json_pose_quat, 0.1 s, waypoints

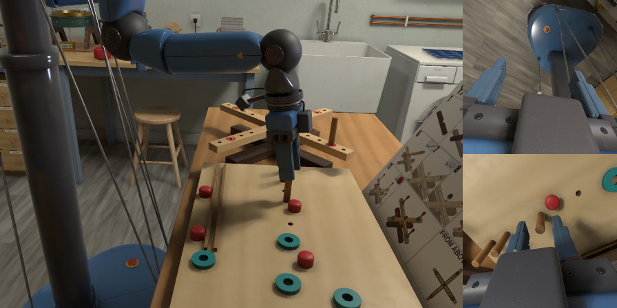R 328 -464 100, 12 -13 -98, -71 -70 0, 36. L 165 205 176, 0 0 -100, 0 -100 0, 94. Base. Camera -48 -1035 438, 36 83 -42, 92 -39 3
{"right": {"position": [0.328, -0.464, 0.100], "rotation": [0.034, 0.919, -0.384, 0.081], "gripper": 0.036}, "left": {"position": [0.165, 0.205, 0.176], "rotation": [0.000, -1.000, 0.000, 0.000], "gripper": 0.094}, "base": [0.000, 0.000, 0.000]}

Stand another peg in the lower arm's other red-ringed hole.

{"right": {"position": [0.328, -0.465, 0.087], "rotation": [0.035, 0.919, -0.384, 0.082]}, "left": {"position": [0.166, 0.205, 0.176]}, "base": [0.000, -0.001, 0.000]}
